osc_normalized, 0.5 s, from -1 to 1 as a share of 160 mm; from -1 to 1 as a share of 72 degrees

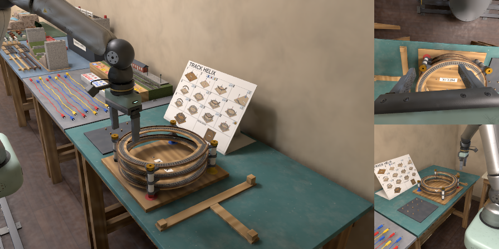R 396 -306 246, 1 0 -100, -15 99 0, 90. Base. Camera 36 -1085 691, 54 72 -45, 81 -59 3

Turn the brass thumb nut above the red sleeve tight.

[-0.034, 0.031, 0.040, 0.000, 0.000, 0.000, -0.64, 0.000, 0.000, 0.000]
